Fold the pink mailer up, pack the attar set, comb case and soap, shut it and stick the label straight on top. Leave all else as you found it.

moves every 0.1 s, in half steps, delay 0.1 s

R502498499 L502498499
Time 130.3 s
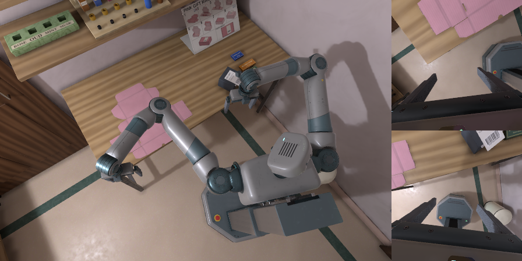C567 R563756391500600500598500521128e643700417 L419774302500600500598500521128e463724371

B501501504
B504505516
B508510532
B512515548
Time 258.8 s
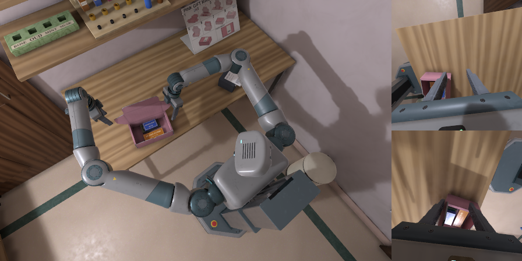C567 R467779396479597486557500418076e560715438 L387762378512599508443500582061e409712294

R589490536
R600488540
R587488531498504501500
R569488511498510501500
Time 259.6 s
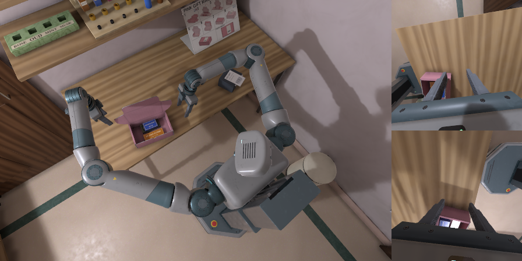C567 R487776398477596487549500413076e579713444 L387762378512599508443500582061e409712294

R469492431500520500500e438478475 L516498517500532500500
R438496440e417488467 L516500517500536500500
R419500453498506501500e411494464 L512498512
R418506460e416504466 L508498507501516502500
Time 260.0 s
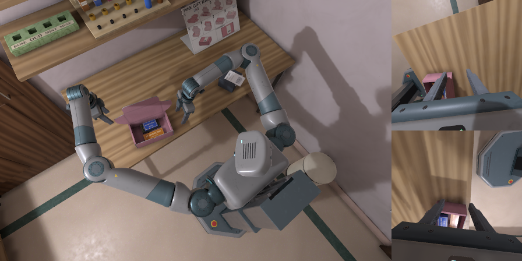C567 R482775387476597490540500408076e571709441 L388762380513599506457500590061e410712297

R435516473
R456524480
R477522488
L504498500
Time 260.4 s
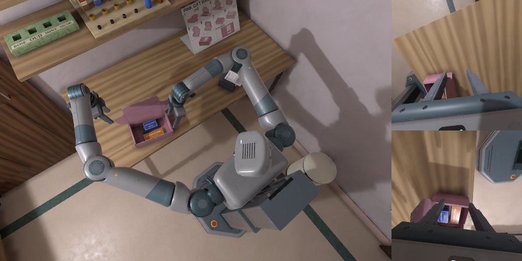C567 R472778383476597489539499408076e560710436 L389762381513599506461500592061e410712299

hold
hold
hold
R499508498502498499500 L510496502502514499500
R499520498 L516494506503528501500
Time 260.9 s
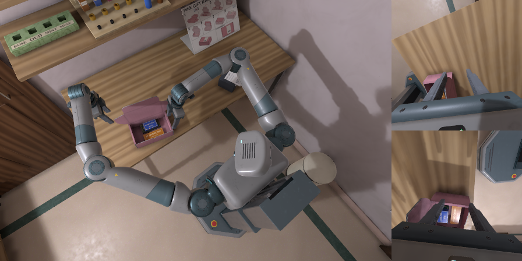C567 R471779383476596489539500408076e558711436 L389762381512599506461500592061e410712298

R499532498 L522494510504540500500
R499536498 L525494513505546502500
R502528499 L530494513505546502500
L531494510506544504500
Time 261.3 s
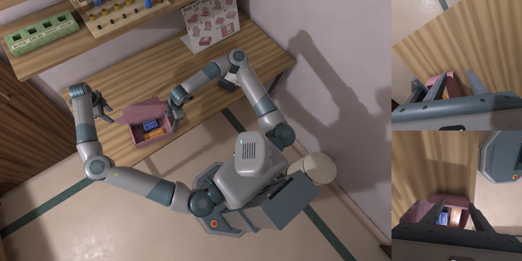C567 R470782382476597490540500408076e557713436 L391762382513599505477498597061e411712299

L527498505505532502500
L522500501503520501500
L522500495
L522500490
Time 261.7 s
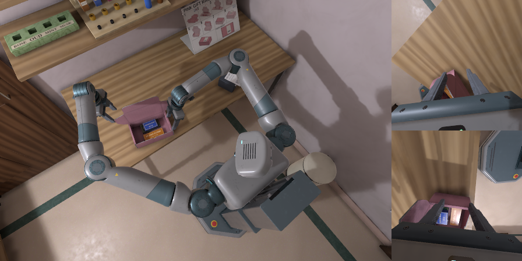C567 R470783382475596489540500408076e558713436 L395761383512599505497495600061e410712299

L524500480499492498500
L525502473498482496500
L529502467498470496500
L533502465496462495500
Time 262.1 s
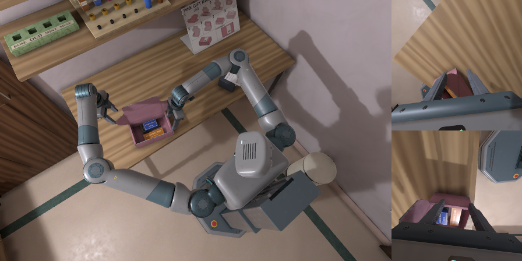C567 R470783382475596489539500408076e558713436 L397761380512599505496496600062e410712296

L538502467496456495500
L542500472496454495500
L546500479496458495500e496494471
L548500489497464497500
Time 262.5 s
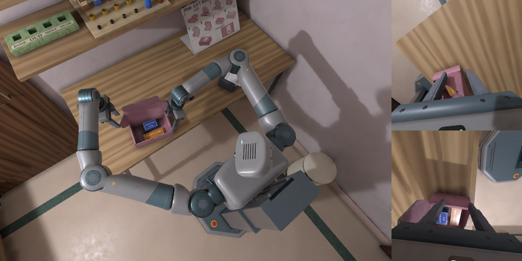C567 R470783382475596489539500408076e558713436 L402762375512599505476498597061e408713289

L548500500497476497500
L550498508
L550498513
L550498514499498498494
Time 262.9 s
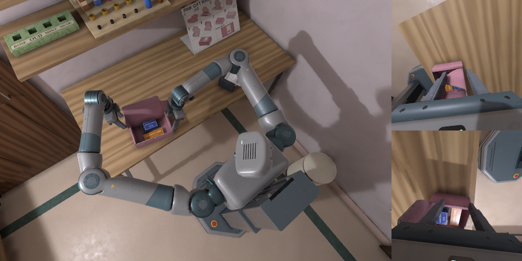C567 R470783382475596489539500408076e558714436 L409762374513599506461500592061e408712287

L549498520
L545498526500500500488
L538498531
L530498532500500500489
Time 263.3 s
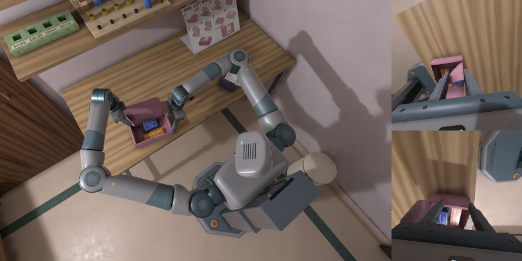C567 R470783382475596489539500408076e558714436 L416762376513599505461500592044e408711289

L522498534
L516500530
L510500522
hold
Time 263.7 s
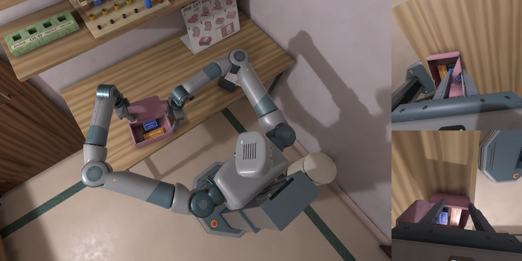C567 R470783382475596489539500408076e558713436 L419762381512599505461500592033e409711294

hold
L501498502502500499486
hold
L500498500500500500497
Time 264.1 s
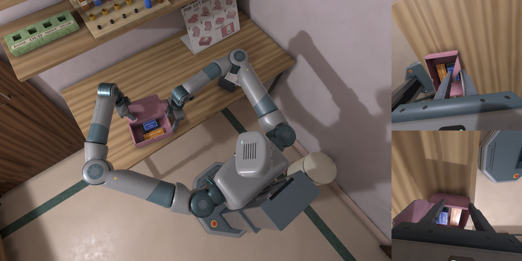C567 R470783382475596489539500408076e558714436 L420762382513599505461500592019e410711295

hold
L500500500500500500491
L500500500500500500491
L501500497499500498536
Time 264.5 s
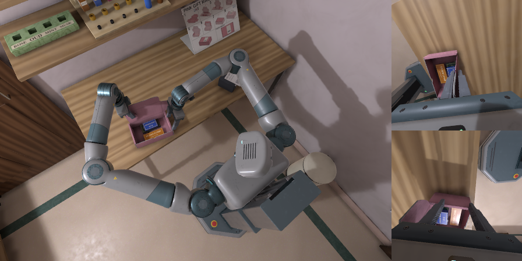C567 R470783382475596489540500408076e558713436 L420762383513599506461500592010e410711295

L496500491
L488498483497500499538
L474500472
L463500462
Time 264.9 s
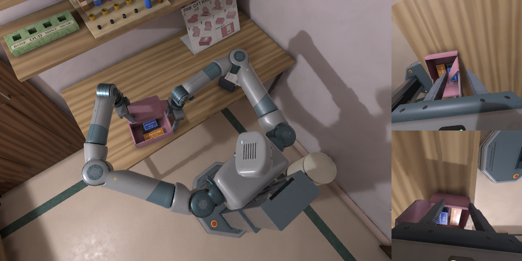C567 R470783382475596489540500408076e558714436 L419762382513599505461500592062e409711294

L467500467
hold
hold
hold
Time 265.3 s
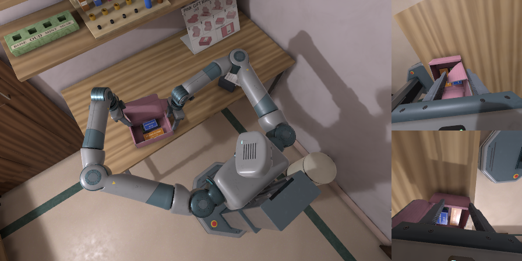C567 R470783382475596489540500408076e558714436 L414762377513599505461501592062e408712290

hold
hold
hold
L475500485e499498487
R504516500501500497497 L455504468502500499506
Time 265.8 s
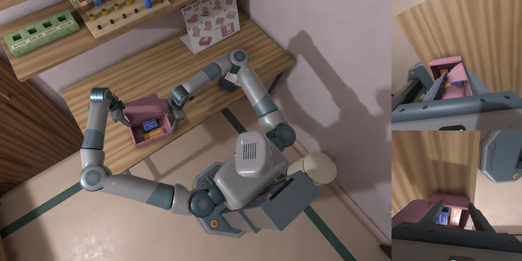C567 R470783382475596489540500408076e558714436 L414762376513599505461501592062e408712290

R511492504 L458520442504498494500
R519462509503500497495 L482540422506498489512
R534432526502500495500 L518558415508500483500
R550408543502500495497 L542568417509500481500
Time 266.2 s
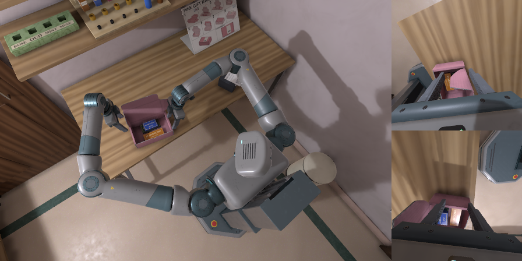C567 R471782383476596489540500408070e558713436 L408765370516599506461500592076e407714282

R566412567503500492500 L547568439
R572430586504500489497e573460520 L539568465
R556446604505500487500 L524550485
R531456616507500486500
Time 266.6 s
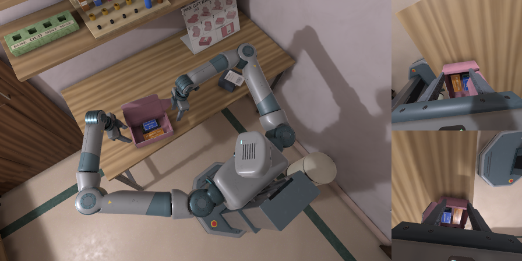C567 R479769391479597491540500408064e568706438 L414775359523597510461500592076e404722269

R492464613506500489500
R459472604506500489500 L504502498
R443480583
R439490559503500497497
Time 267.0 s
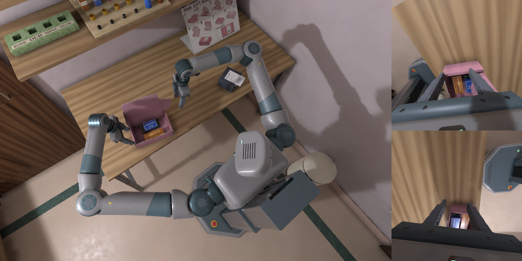C567 R480763408485599493540500408064e571703439 L415779359524597510461500592076e404723267

R454494534
R474498516
hold
hold
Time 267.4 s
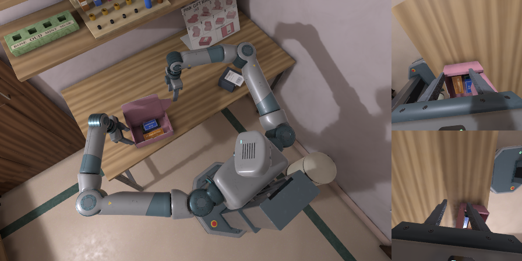C567 R472762416487599494540500408061e564704436 L415779359524597510461500592076e404723267

hold
hold
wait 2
R492498506502486499500 L499510498
R480498509504472500500 L499522498
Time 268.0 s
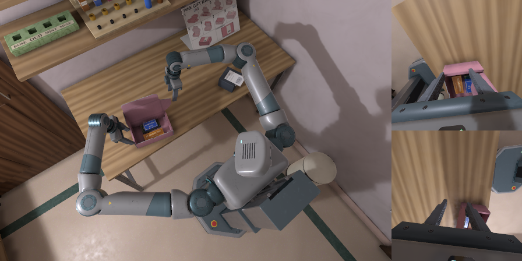C567 R472762416487599495540500408061e564704436 L415779359524597510461500592076e404723267

R473498508505460502500 L497534499
R471498500505456502500 L499538498e499512498
R473496493506454504500 L502528499
R475496487506456504500 L502520499501500502500
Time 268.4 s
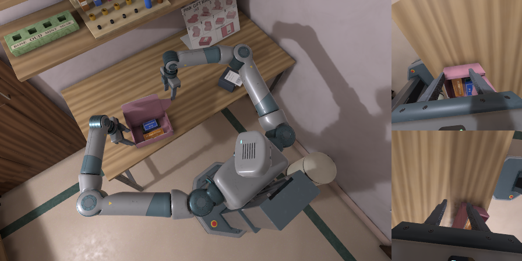C567 R468762417488599494557502418061e560705435 L414783359524596510461500592076e404725267

R479498488505468502500
R484500485
R492500482
R496500477 L502520499
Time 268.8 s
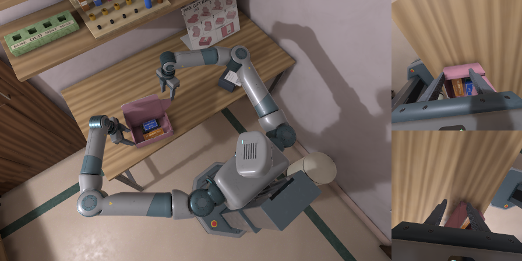C567 R466761415488599495571505429062e556705433 L414783359524596511460500592076e404725267

R502502471499508503500
R505502463496518502500
R506502455496530502500
R506502451496538500500
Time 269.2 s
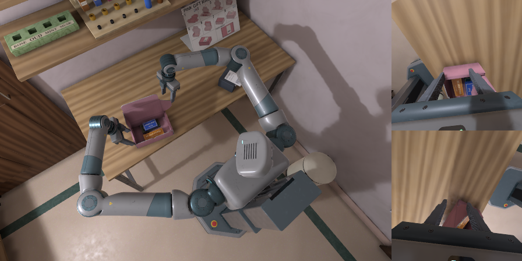C567 R467761411489599495568504427062e556705433 L414783359524596511460500592076e404725267

R501504449496544500500
R495504450494546501500
R486504454494544501500e483486486
R477504460496536500500
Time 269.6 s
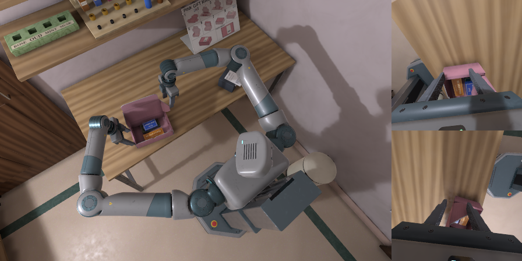C567 R467762404488599495552502414062e556703432 L414783359525596511460500592076e404725267

R469502466497524499500
R463502471
R457500473
R457500473498504501494
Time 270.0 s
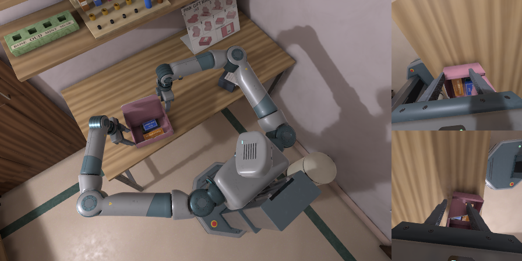C567 R462762399488599495541500409061e551701429 L414783359525596511460500592076e404725267

R455498479
R454498486499502503488
R455498494
R457500502501500502488
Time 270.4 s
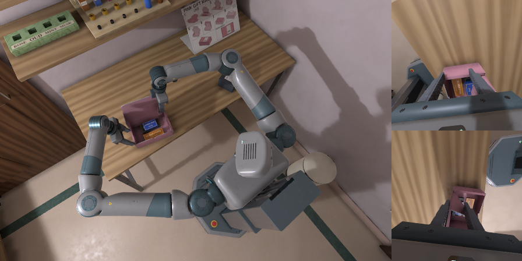C567 R455762396488599494539500408044e545702425 L414783359525596511460500592076e404725267

R463500506
R470500511
hold
hold
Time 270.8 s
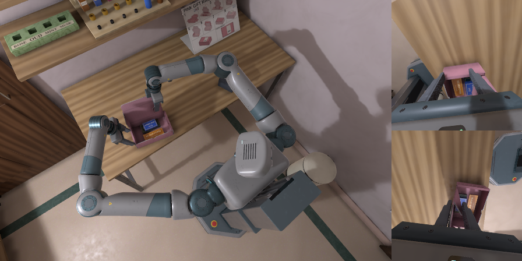C567 R449762397488599495540500408032e540703421 L414783359525596511460500592076e404725267

R497500503
R498500501500500500486
hold
hold
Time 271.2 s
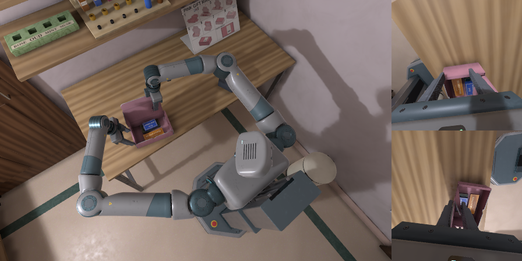C567 R449762397488599495540500408018e539703421 L414783359525596511460500592076e404725267

hold
R501500502501502502491
R501500502501502502491
R503500501501500502536
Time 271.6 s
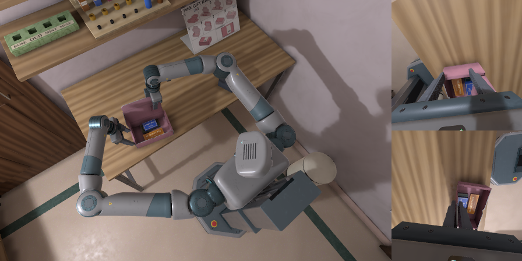C567 R449762397488599495540500408010e539703420 L414783359525596511460500592076e404725267

R510500502500500500500
R522500501500500500540
R542498501500500500516
R562498505
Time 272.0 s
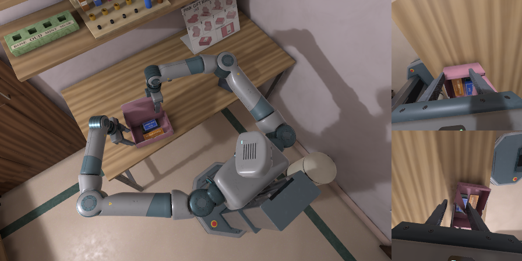C567 R450762397488599495540500408062e540703421 L414783359525596511460500592076e404725267

R582494516
R592484524500500500487
R580446525501500497500
R558406522501500493486
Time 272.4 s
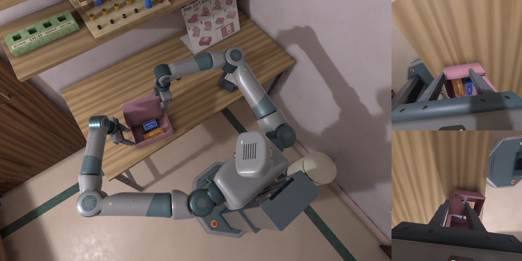C567 R462761399487599495539501408049e549702428 L414783359525596511460500592076e404725267

R533372514504500489500
R511358506503500488485
R484360499505500487500
R455376494505500487488
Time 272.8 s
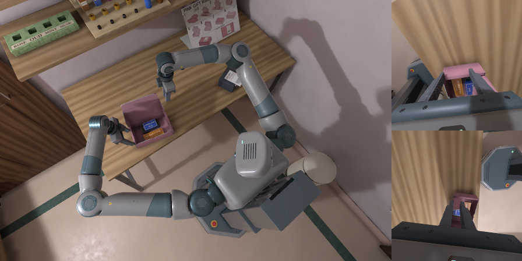C567 R467743401491600497540500408020e554693427 L414783359525596511460500592076e404725267

R422410487506500489500
R397446481504500489495
R394480480505500491500
R407502483
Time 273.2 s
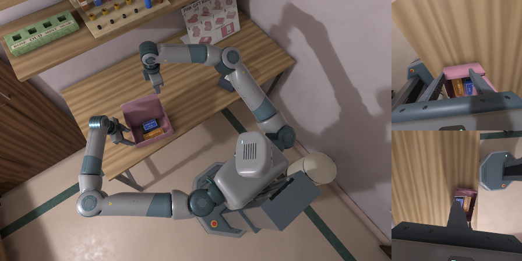C567 R455729400498600498539499408000e540685412 L414783359525596511460500592076e404725267

R438510489
R465510496
R487506500503500501500
R496502502
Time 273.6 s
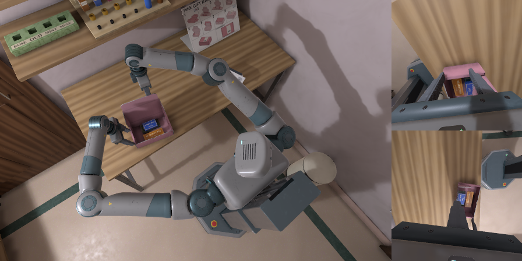C567 R445730398500600500539499408000e527687399 L414783359525596511460500592076e404724267

hold
hold
R497510508500498500500
R493518514
R493524514500496500500
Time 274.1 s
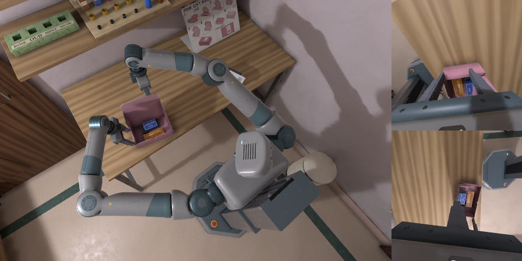C567 R445730398500600500540500408000e526687398 L414783359525596511460500592076e404724267

R496524506
R506520493
R511516482
R513514476
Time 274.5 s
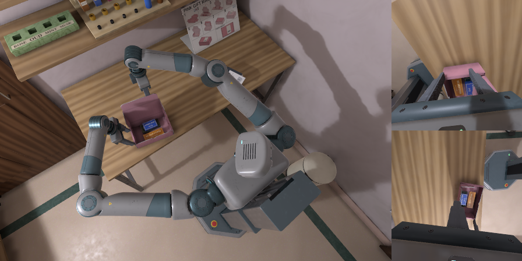C567 R444733399500600500541500409000e526689399 L414783359525596511460500592076e404724267

R512518479500500500510
R510522484500500500509
R509528487499500498526
R508534488
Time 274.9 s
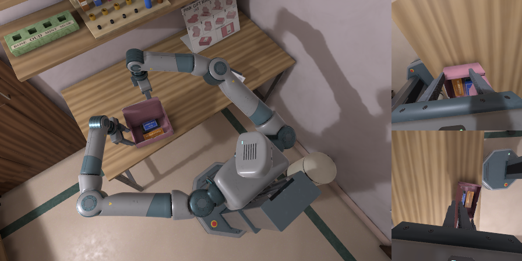C567 R445734396499600500541501409009e528689401 L414783359525596511460500592076e404724267

R509538487499500498521
R510548484502500499500
R510556484503500501515e513514525
R511566486
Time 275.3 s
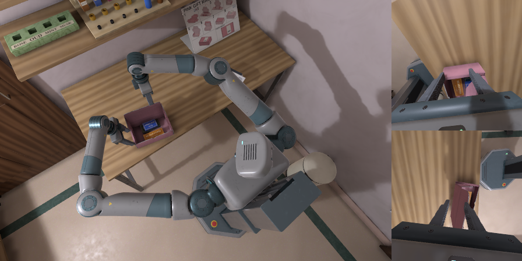C567 R447736393500600499541498409047e528690402 L414783359525596511460500592076e404725267

R511554482501500502506
R511550482
R507548486
R505546491
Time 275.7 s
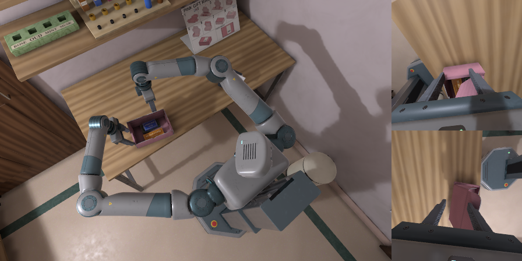C567 R448746391500600500541500409067e530692407 L414783359525596511460500592076e404725267

R506544493500500500494
R508540488
R510534482503500501487
R514532474505500502500
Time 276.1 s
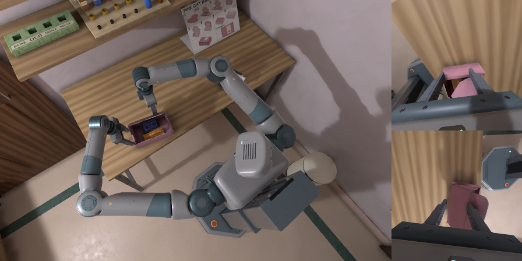C567 R449753389500600500541500409061e531695409 L414783359525596511460500592076e404725267

R516530468508500503500
R513526475
hold
hold
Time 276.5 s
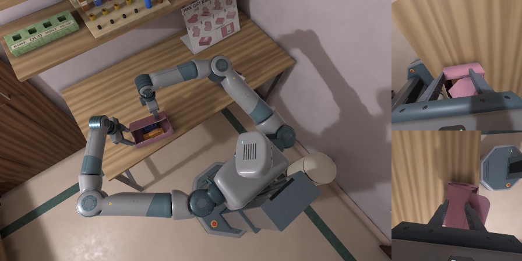C567 R451757384499600502541502409050e532696410 L414783359525596511460500592076e404725267

R503504501503500501491
hold
hold
R501500502
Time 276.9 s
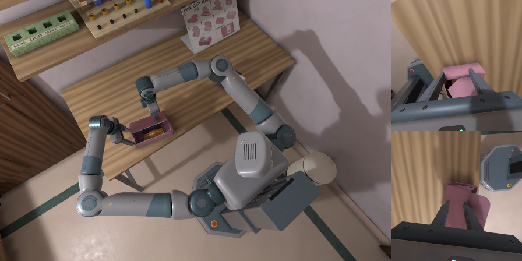C567 R451758384499600503541503409041e532696410 L414783359525596511460500592076e404725267

hold
hold
R491482519508500503481
R482460539515500509460
R477434555523500512500
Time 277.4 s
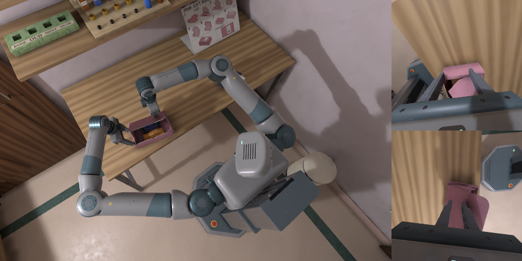C567 R451757385498600505541505409014e532695410 L414783359525596511460500592076e404725267

R477416555528500514500
R484400538533500514500
R495392513533500516500
R509396485533498516500
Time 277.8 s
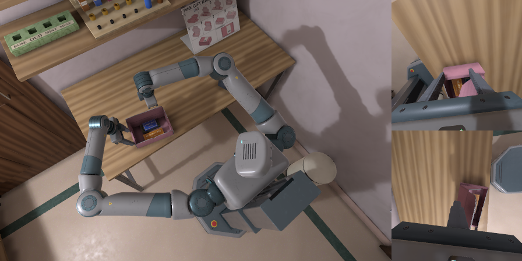C567 R447744392492598519540521411000e533688407 L414783359525596511460500592076e404725267

R519408460533498516500
R528438446531498515500
R530468440527500512500
R523490454519500509500
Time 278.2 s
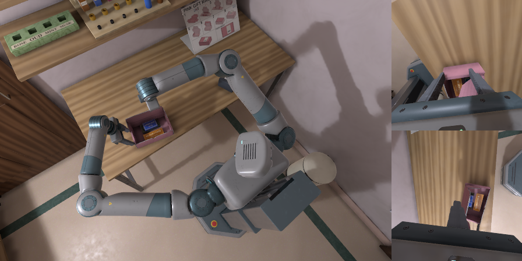C567 R450731387484592536538539416000e537676401 L414783359525596511460500592076e404725267

hold
hold
hold
hold
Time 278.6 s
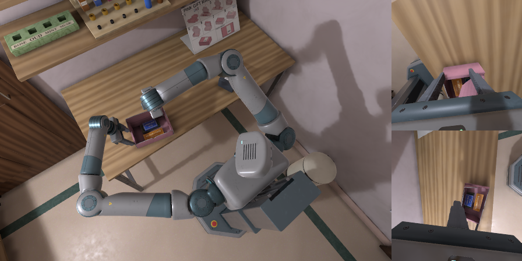C567 R452731382481589542537546419000e538672398 L414783359525596511460500592076e404725267

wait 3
R500500500
hold
hold
R505512496503500501500
R505522491505500502500
R504526494506500504500
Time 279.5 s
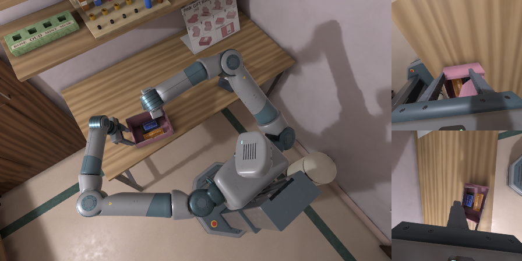C567 R452732382481589542537546419000e537672397 L414783359525596511460500592076e404725267

R502524499
R500520504
R501518506
R503518501
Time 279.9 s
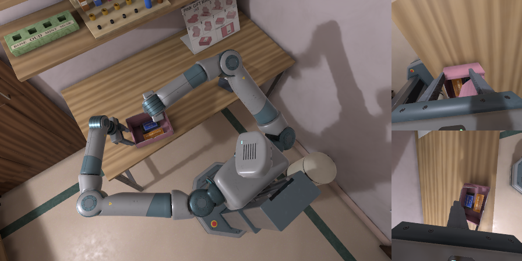C567 R452735382480587544536549420000e537672398 L414783359525596511460500592076e404725267

R505518496
R506524493
R507528490
R507534490
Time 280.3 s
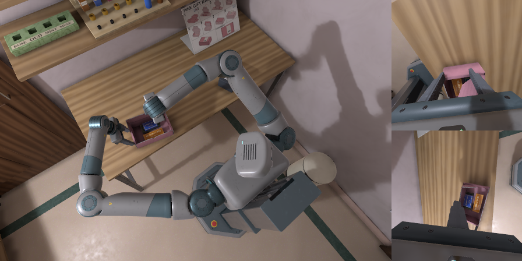C567 R452737381479587544536549421000e537673398 L414783359525596511460500592076e404725267

R507538490
R505534496
hold
hold
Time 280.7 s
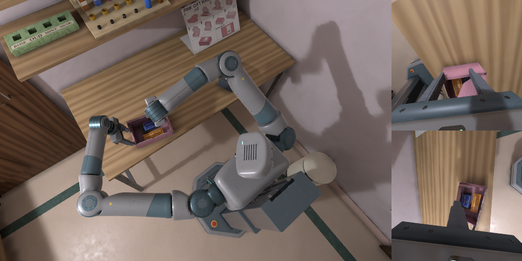C567 R454740378479587544536549421000e536674398 L414783359525596511460500592076e404725267

hold
hold
hold
R499520507516500506500
